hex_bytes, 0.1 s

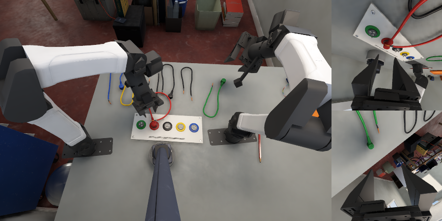R 283 489 445, -19 78 60, -88 -41 25, 75. L -65 542 254, 30 82 -49, 86 -1 51, 40. Camera 624, 0 90 44, 100 0 0

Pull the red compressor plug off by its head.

8008008008008008000007FB8118158157FE823769
